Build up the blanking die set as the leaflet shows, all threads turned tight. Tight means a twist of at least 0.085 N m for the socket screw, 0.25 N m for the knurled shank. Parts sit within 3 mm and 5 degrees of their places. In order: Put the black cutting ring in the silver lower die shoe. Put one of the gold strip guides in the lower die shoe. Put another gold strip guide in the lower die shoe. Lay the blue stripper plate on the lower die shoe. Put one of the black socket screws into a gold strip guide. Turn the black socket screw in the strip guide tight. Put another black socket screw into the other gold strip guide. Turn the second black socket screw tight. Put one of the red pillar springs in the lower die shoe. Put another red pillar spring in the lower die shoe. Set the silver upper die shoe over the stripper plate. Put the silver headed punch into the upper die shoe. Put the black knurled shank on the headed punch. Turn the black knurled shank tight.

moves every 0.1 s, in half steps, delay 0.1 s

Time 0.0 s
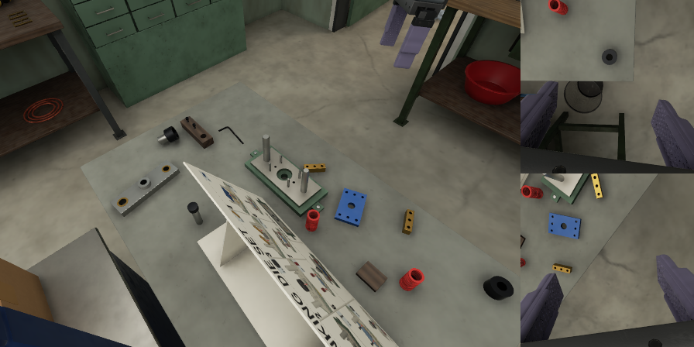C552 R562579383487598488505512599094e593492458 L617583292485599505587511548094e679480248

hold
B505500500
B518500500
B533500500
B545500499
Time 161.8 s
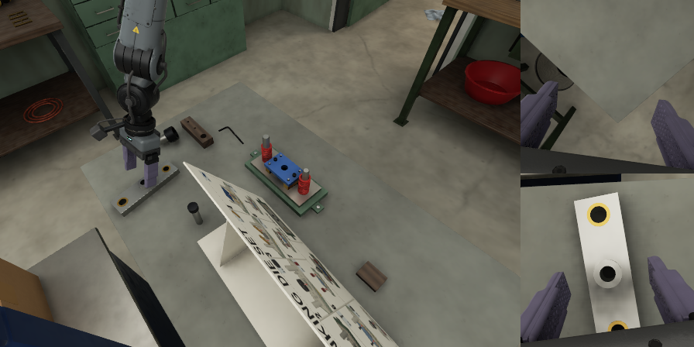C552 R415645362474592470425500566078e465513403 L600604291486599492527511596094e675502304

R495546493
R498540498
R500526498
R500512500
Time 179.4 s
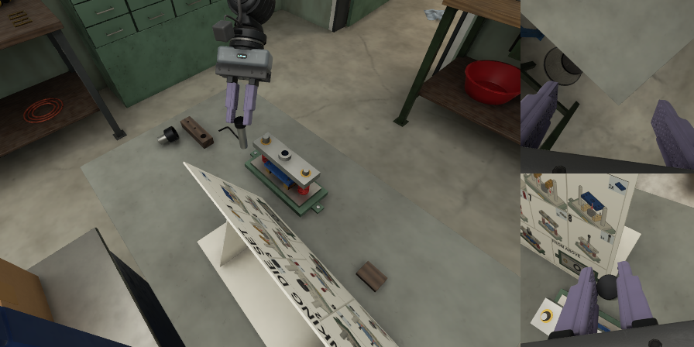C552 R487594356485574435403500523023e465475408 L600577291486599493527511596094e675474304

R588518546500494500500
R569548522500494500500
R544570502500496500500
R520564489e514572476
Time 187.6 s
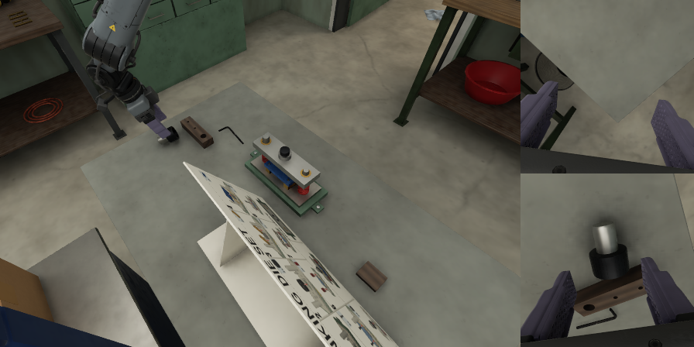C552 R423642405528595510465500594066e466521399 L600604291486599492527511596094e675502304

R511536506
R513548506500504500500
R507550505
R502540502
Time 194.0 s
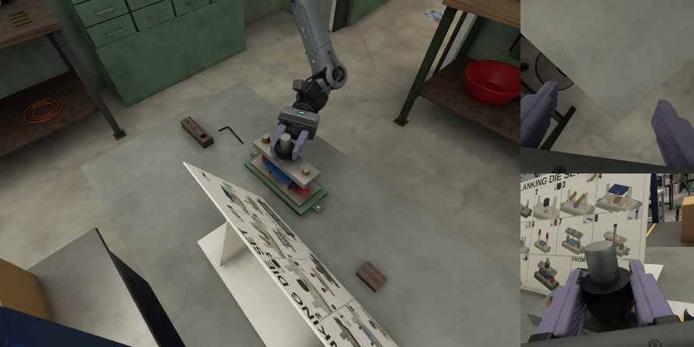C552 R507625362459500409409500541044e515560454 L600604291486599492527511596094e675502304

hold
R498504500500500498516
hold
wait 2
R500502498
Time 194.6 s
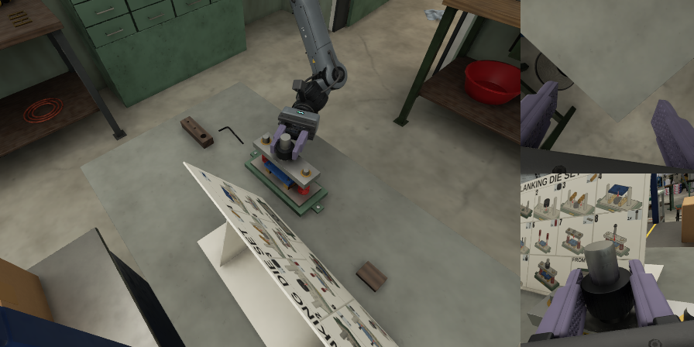C552 R507625362459500409409500541047e516560454 L600604291486599492527511596094e675502304

hold
hold
R500500500509492497500
R502502498519482493500
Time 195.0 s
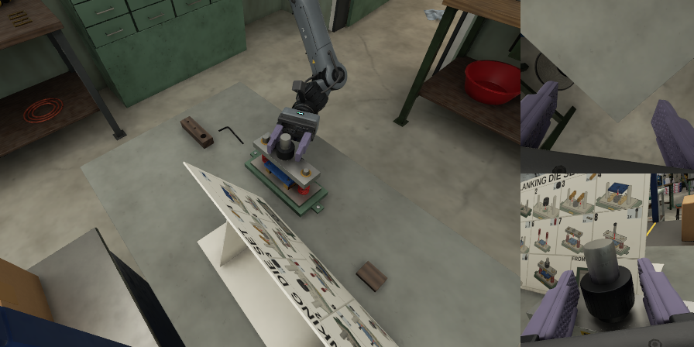C552 R507625361459500409409500541060e516560454 L600604291486599492527511596094e675502304

R501504496532474491500
R505506497540468491500
R509506497542466489500e378408444
R509506497544468491500e376412408
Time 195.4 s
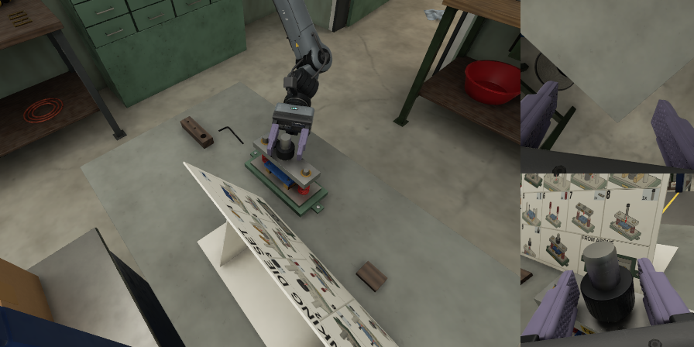C552 R508626361477522405403499523060e497546452 L600604291486599492527511596094e675502304

R508508499545470496500e386414383
R506506501545472498500e405416368
R506506503547474500500e425416359
R504504503548474502500
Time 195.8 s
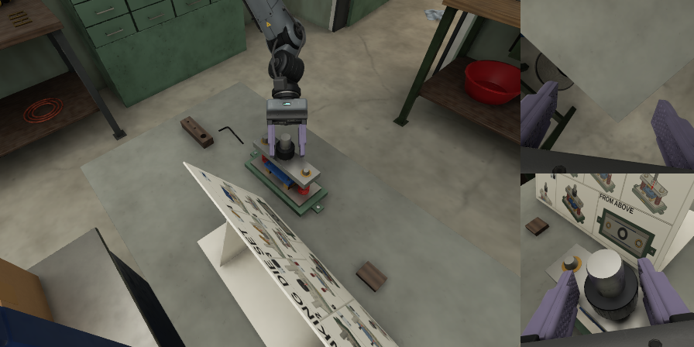C552 R510628361500554416400500500060e473527428 L600604291486599492527511596094e675502304

R502504502548476504500
R499504506549480508500
R499502506549484510500
R499500506549486510500e505422436
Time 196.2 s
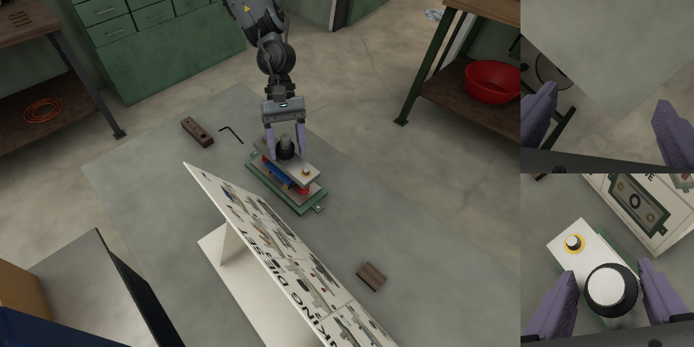C552 R510629362510581442401500483060e464508399 L600604291486599492527511596094e675502304

R497500508547488510500
R496500510549490510500
R497498508545494512500
R497496506537496510500
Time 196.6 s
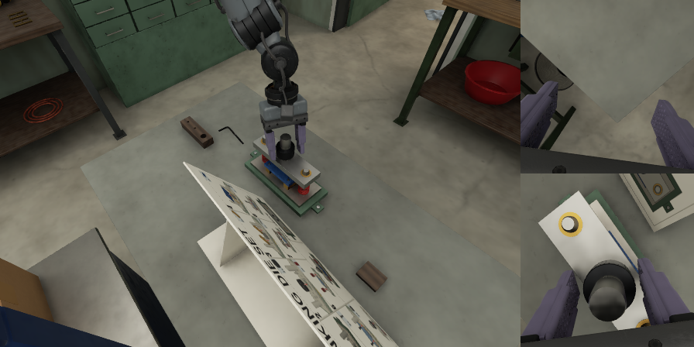C552 R509629364507597475403500474060e465495387 L600604291486599492527511596094e675502304

R497498506529498507500
R497500504521500506500
R497498504513500504500
hold
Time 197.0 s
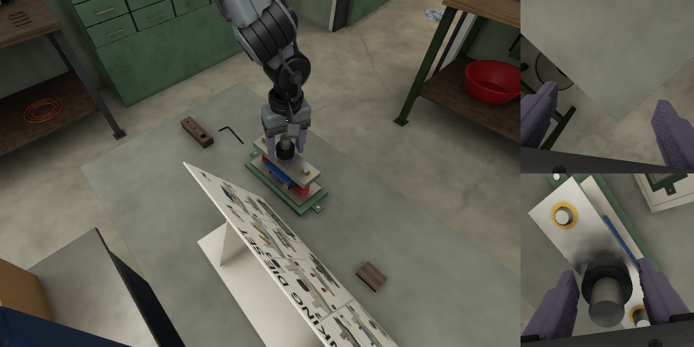C552 R509628365501600497404500472060e465499387 L600604291486599492527511596094e675502304

hold
hold
R500502500500500500492
R502502500500500500460
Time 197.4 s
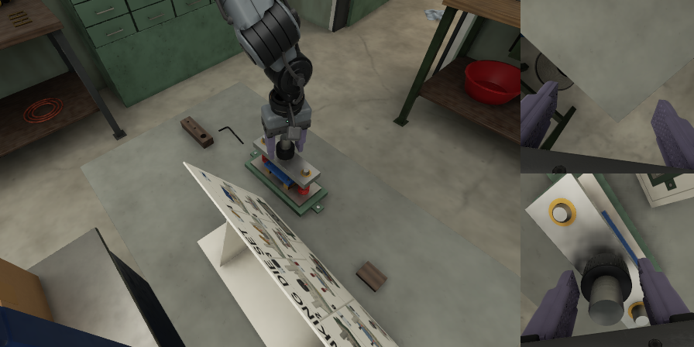C552 R508628365500600500404500472060e465500388 L600604291486599492527511596094e675502304

R502502500500500500460
R500500500500500500460
hold
hold
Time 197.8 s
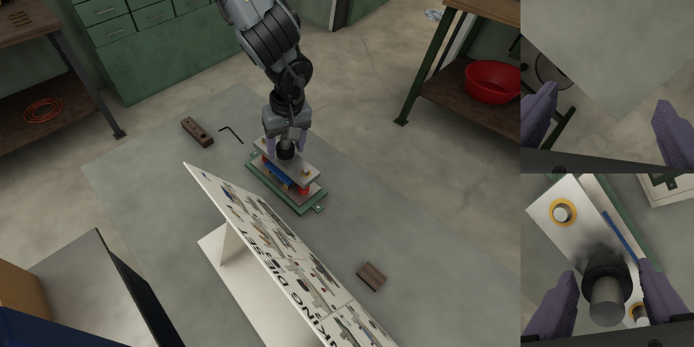C552 R508628365500600500404500472060e465500388 L600604291486599492527511596094e675502304

hold
R500500500500500500460
R500500500500500500490
R500500500500508500490
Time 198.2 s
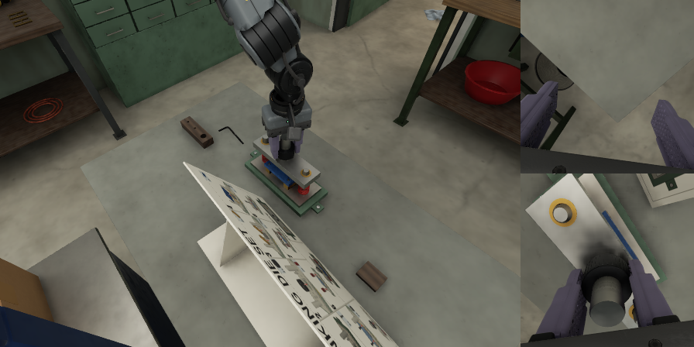C552 R508628365500600500404500472043e465500388 L600604291486599492527511596094e675502304

R500500500500548500490
R500500500500592500500
R500500500500610500500
R500500500500612498500
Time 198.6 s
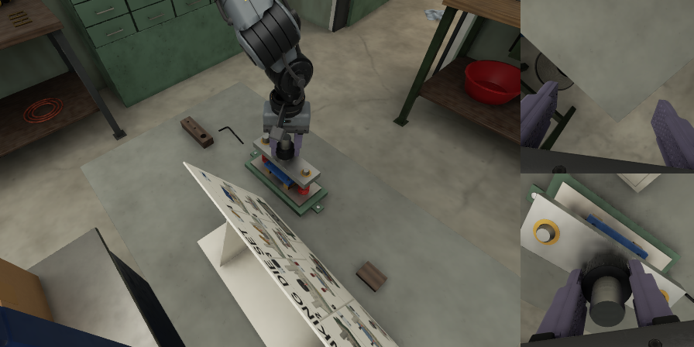C552 R509628365500600500402500518043e464502391 L600604291486599492527511596094e675502304

R500500500500612500500e501504506
R500500500500612500500
R500500500500612500500
R498500500500614500500
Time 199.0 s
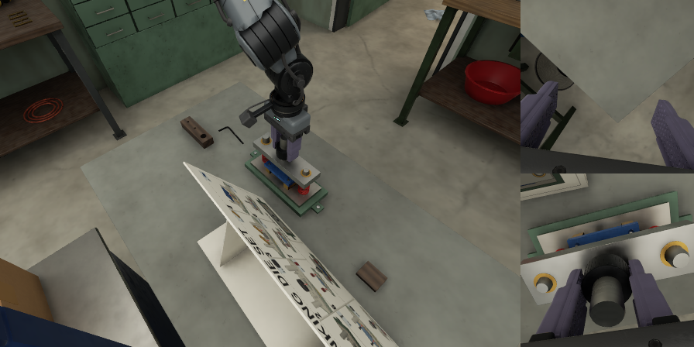C552 R509628365500600500449500586043e464504394 L600604291486599492527511596094e675502304

R498500500500614500500
R498500500500614500500
R498500500500612500500
R498500500500612500500
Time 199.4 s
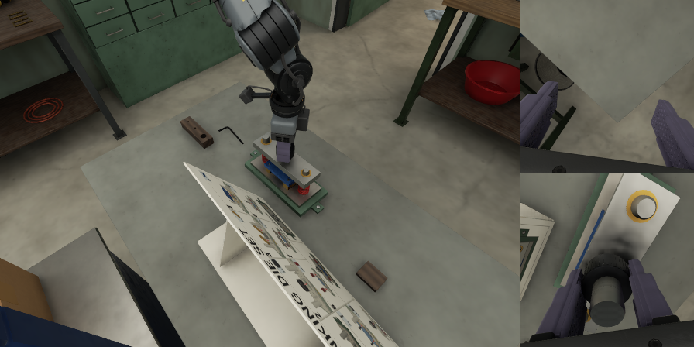C552 R509628365500600501532499595043e464505396 L600604291486599492527511596094e675502304

R498500500500614500500
R500500500500614502500
R500500500500614502500
R500500500500614500500
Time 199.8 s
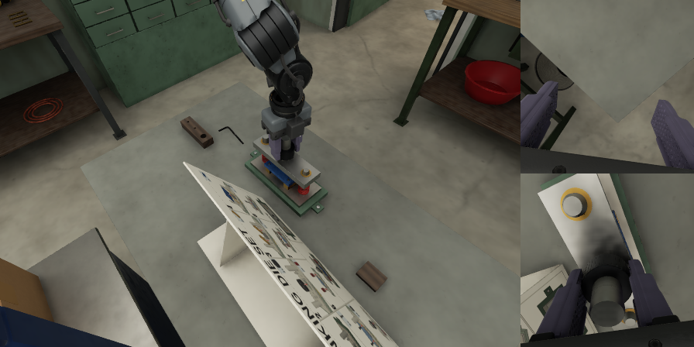C552 R509628365500600500593500538043e464506397 L600604291486599492527511596094e675502304

R500500502500614500500
R500500502500612502500
R500500500500612502500
R500500500500606502500
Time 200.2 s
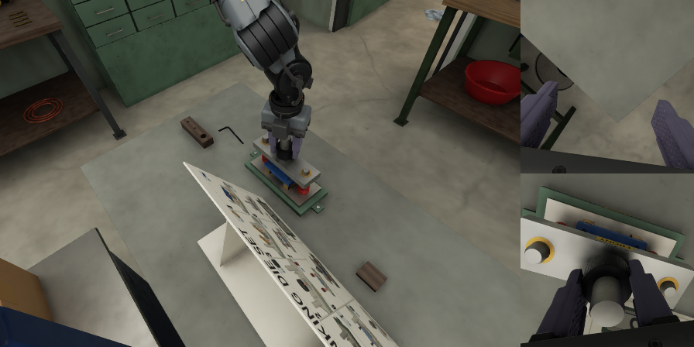C552 R509628365500600500589500455043e464506397 L600604291486599492527511596094e675502304

R500500500500566500500
R500500500500524500500
hold
hold
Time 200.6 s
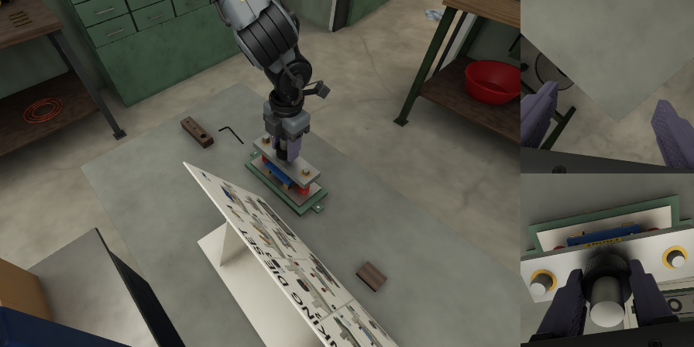C552 R508628365500600500564500423043e464506397 L600604291486599492527511596094e675502304

R500500500500498500510
R500500500500498500509
hold
hold
R500500500500492500500
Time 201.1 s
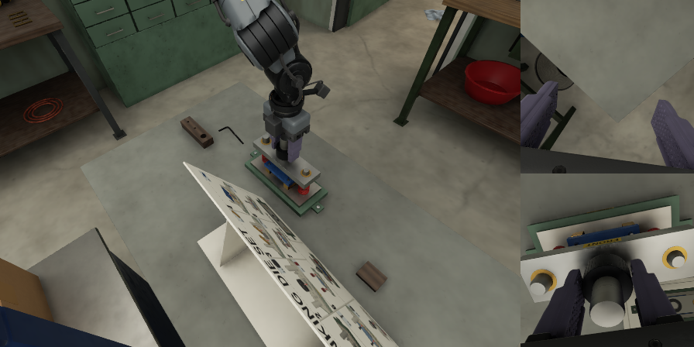C552 R508628365500600500564500423052e464506397 L600604291486599492527511596094e675502304

R500500500500452500500
R500500500500408500500e501496496
R500500500500388500500
R500500500500384500500
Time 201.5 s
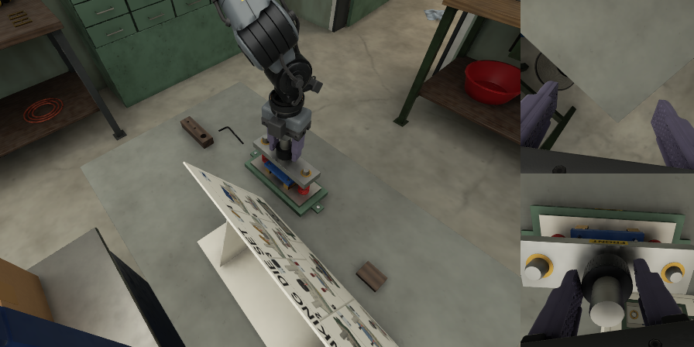C552 R508628365500600500587500451052e464506397 L600604291486599492527511596094e675502304

R500500500500384500500
R498500500500384502500
R500500500500384502500e499496494
R500500500500382500500
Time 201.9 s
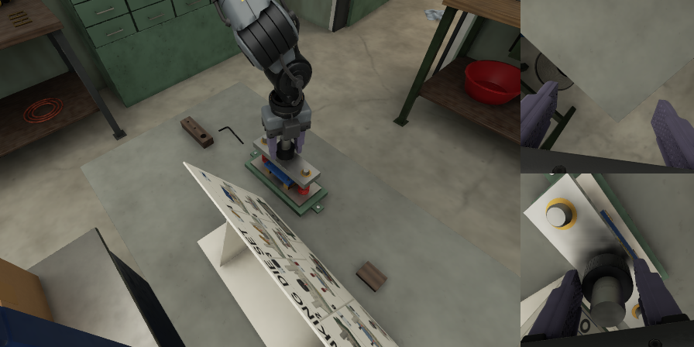C552 R508628365500600500593500536052e464506397 L600604291486599492527511596094e675502304

R500500500502382500500
R500500500500384500500
R502500502500384500500
R500500500500384500500
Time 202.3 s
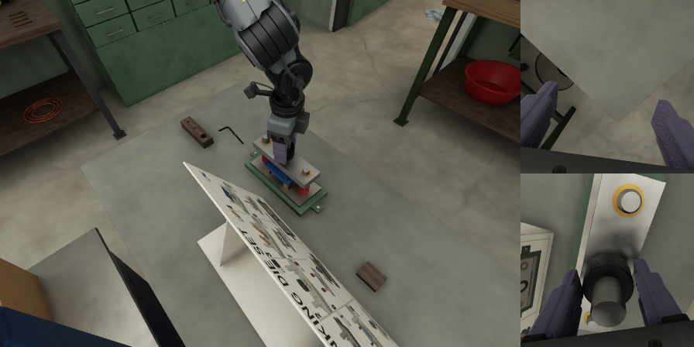C552 R509629365500600500531500595052e464505396 L600604291486599492527511596094e675502304

R500500498500384500500
R500500500500384500500e500492490
R500500500500384500500
R500500500500384500500
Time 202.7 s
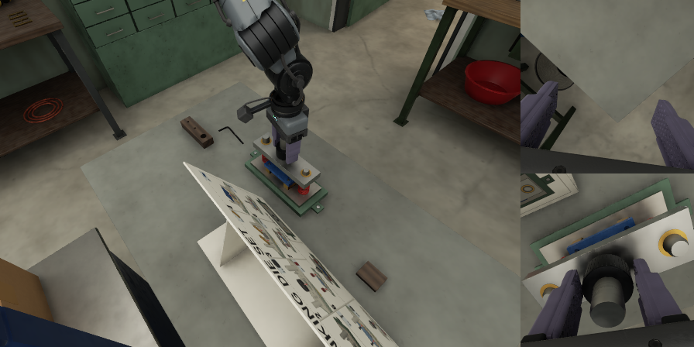C552 R508628365500600500446500584052e464505395 L600604291486599492527511596094e675502304

R500500500500384500500e500490488
R500500500500384500500
R500500500500384500500
R500500500500392500460e501490482
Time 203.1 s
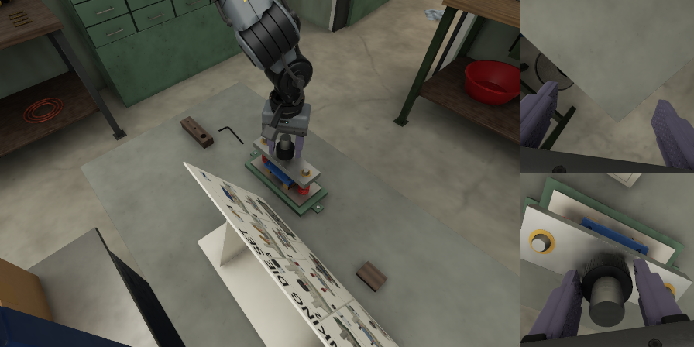C552 R508628365500600500401500512052e464503392 L600604291486599492527511596094e675502304

R500500500500432500460
R500500498500476500460
hold
hold
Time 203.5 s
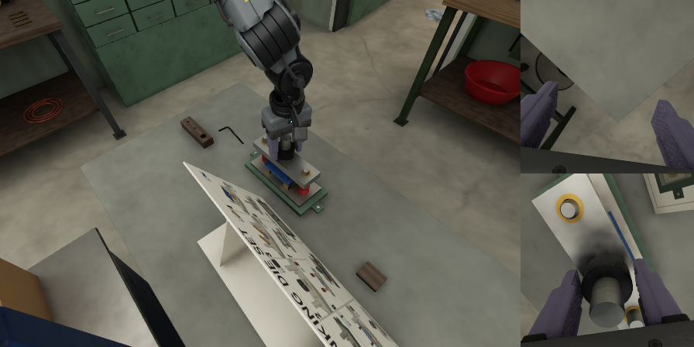C552 R509628365500600500408500461052e465502390 L600604291486599492527511596094e675502304

R500500500500500500460
R500500500500508500490
R500500500500550500490
R500500500500594500490
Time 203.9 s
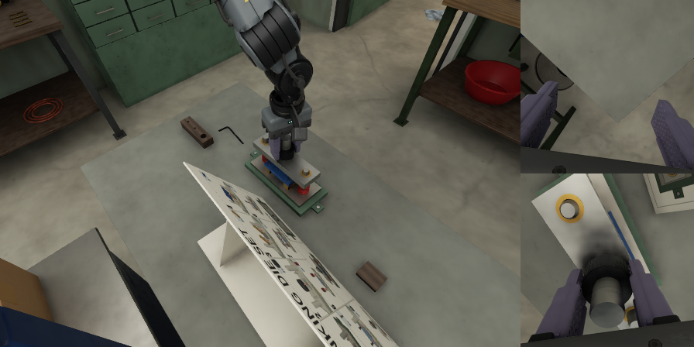C552 R509628365500600500407500463043e464502390 L600604291486599492527511596094e675502304

R500500500500614500500
R500500500500618500500
R500500500500616500500
R500500500500616500500
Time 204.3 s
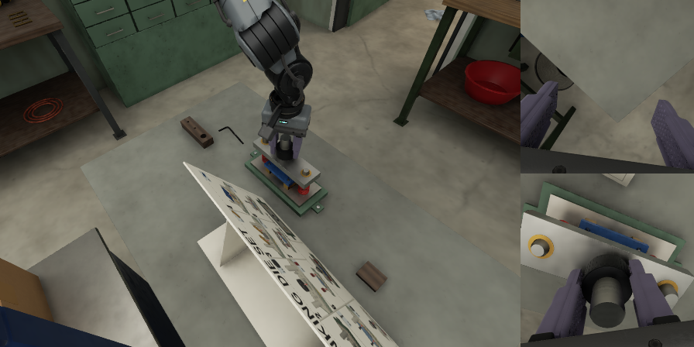C552 R508629365500600500408500540043e464505394 L600604291486599492527511596094e675502304

R500500500500618500500
R500500500500618500500
R500500500500618500500
R500500500500618500500
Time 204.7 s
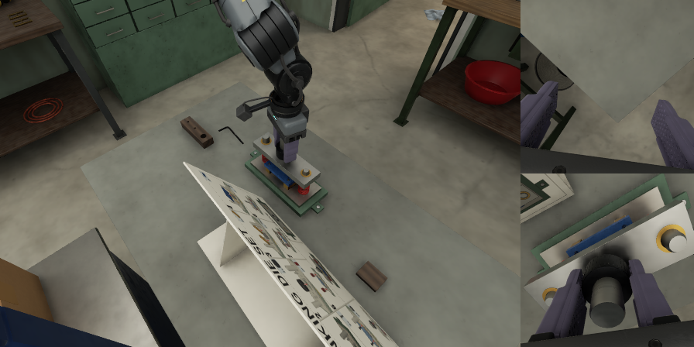C552 R508629365500600500473500596043e464506396 L600604291486599492527511596094e675502304

R500500500500618500500
R500500500500618500500
R500500500500618500500e502500500
R500500500500618500500
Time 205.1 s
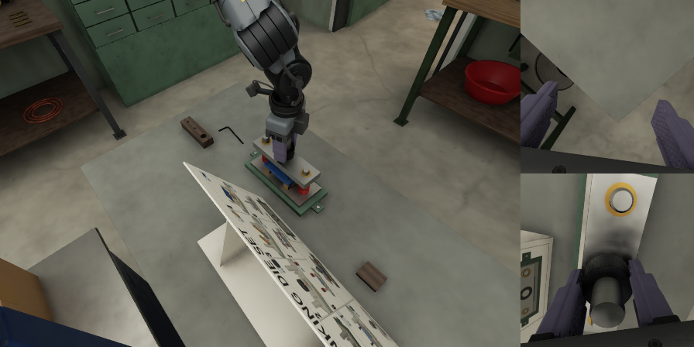C552 R508629365500600500558500581043e464506397 L600604291486599492527511596094e675502304

R500500500500616500500
R500500500500616500500
R500500500500618500500
R498500500500618500500
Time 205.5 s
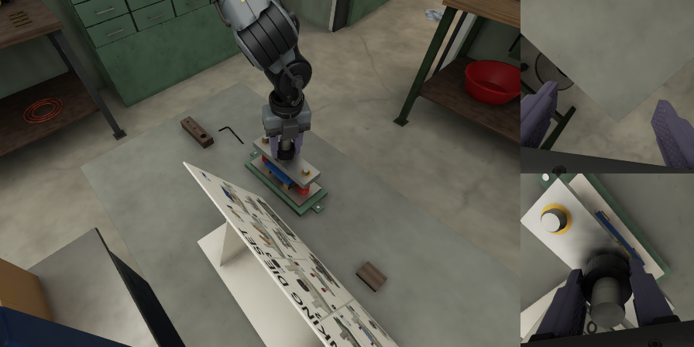C552 R509629365500600500600500506043e464506397 L600604291486599492527511596094e675502304

R498500500500618500500
R498500500500610500500
R498500500500568500500
R498500500500524500500
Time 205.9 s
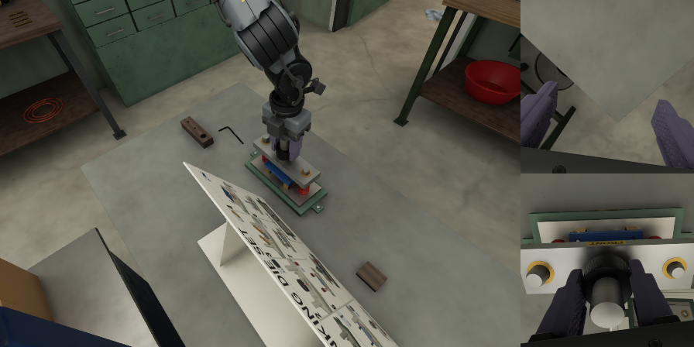C552 R509629365500600500569500427043e464506398 L600604291486599492527511596094e675502304

hold
hold
R498500500500500500510
R498500500500498500509
hold
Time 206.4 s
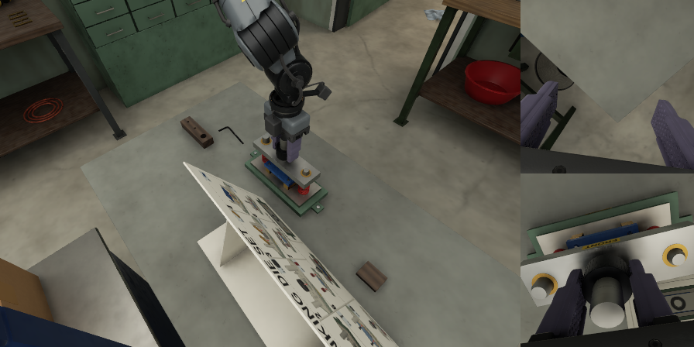C552 R509629365500600500560500420043e464506398 L600604291486599492527511596094e675502304

hold
R500500500500492500500
R502500500500452500500
R502500500500406500500e501498496
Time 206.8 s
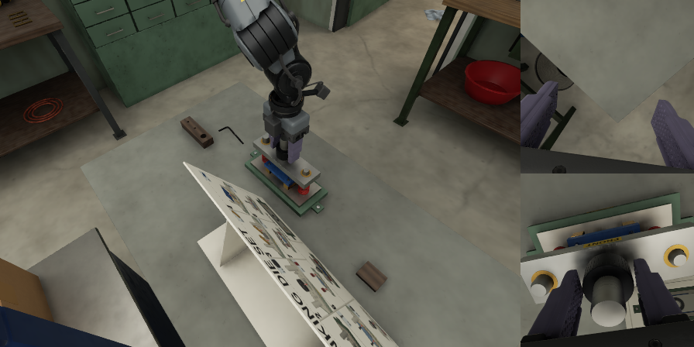C552 R508629365500600500566500425052e464506398 L600604291486599492527511596094e675502304

R500500498500386500500
R500500498500384500500
R500500500500384500500
R500500502500382500500
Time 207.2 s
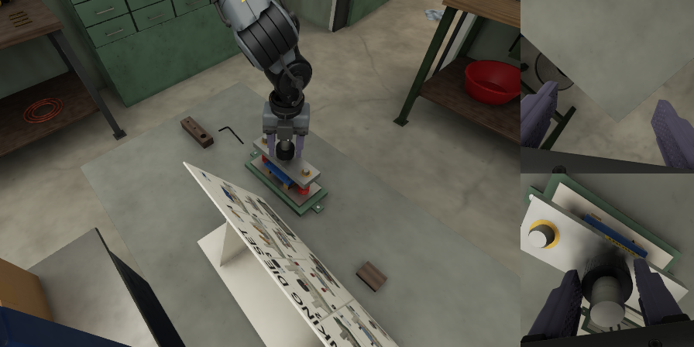C552 R509629365500600500600500500052e464506397 L600604291486599492527511596094e675502304

R500500500500382500500
R500500500500384502500e501500494 Le500500498
R500500500500384502500
R500500500500382500500
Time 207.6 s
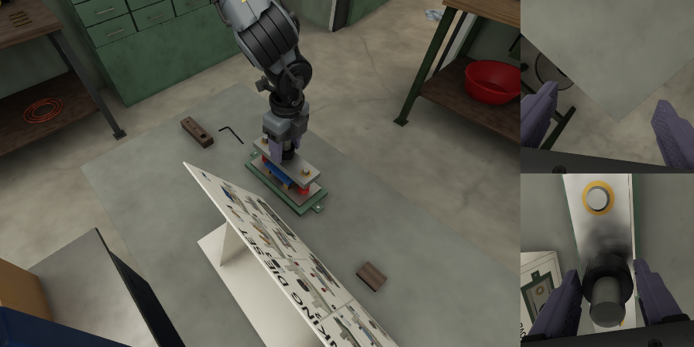C552 R509629365500600500563500578052e464506397 L600604291486599492527511596094e675502304

R500500500500384500500
R500500502500384500500
R500500500500382500500
R500500500500382500500e501498494 Le500500498
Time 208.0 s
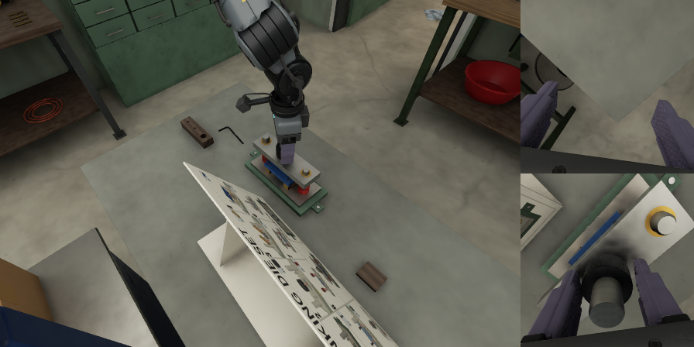C552 R509629365500600500480500598052e464505396 L600604291486599492527511596094e675502304

R500500500500384500500
R500500500500384500500
R500500498500384500500e499494492
R500500500500384500500
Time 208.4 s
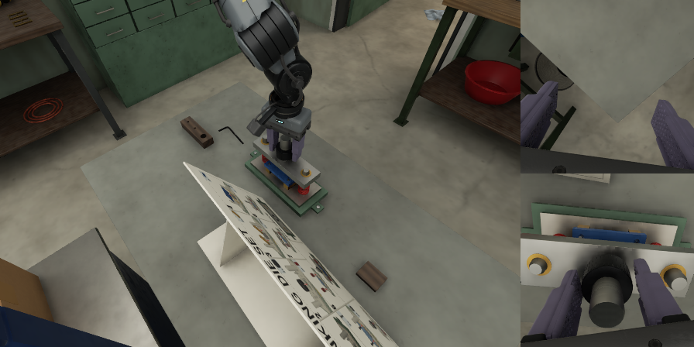C552 R509629365500600500411500546052e464505395 L600604291486599492527511596094e675502304

R500500500500384500500
R500500500500384500500
R500500500500382500500e499490480
R500500500500382500500
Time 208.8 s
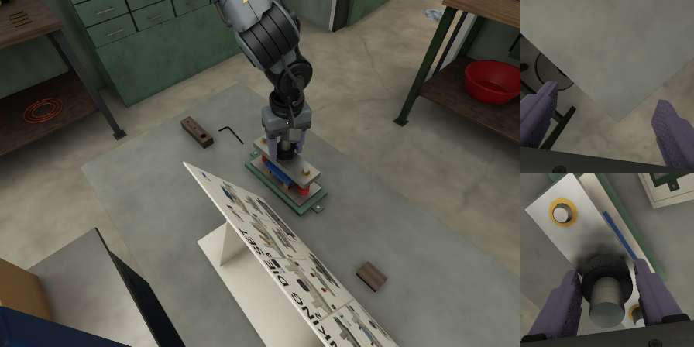C552 R508629365500600500408500460052e464504393 L600604291486599492527511596094e675502304

R500500498500384500500
R500500500500384500500e505482468
R500500500500382500500
R500500500500392498460e509480461
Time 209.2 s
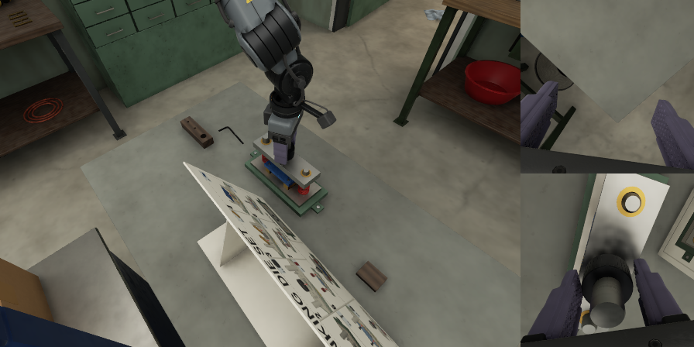C552 R508629365499600500473500404052e465501387 L600604291486599492527511596094e675502304

R500500500500434498460
R500500500500476500460
hold
hold
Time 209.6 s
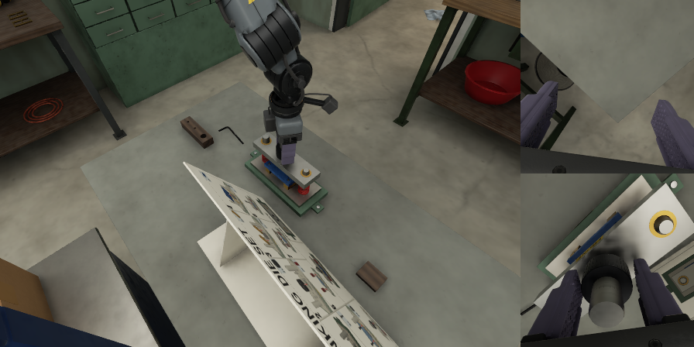C552 R508629365500600500515500401052e466498382 L600604291486599492527511596094e675502304

hold
hold
hold
R500500500500500500460
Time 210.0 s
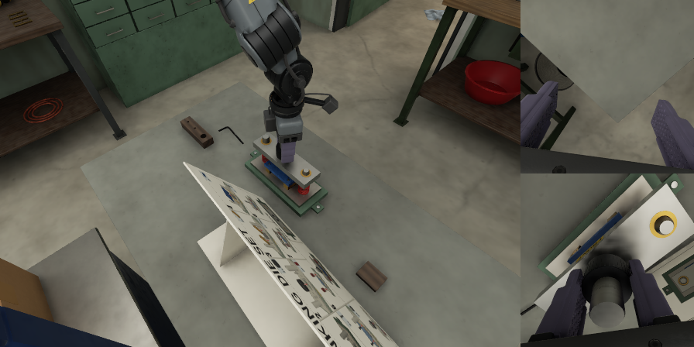C552 R508629365500600500514500401043e466498382 L600604291486599492527511596094e675502304

R500500500500500500490
R500500500500510500490
R500500500500550500490
R500500500500594500500
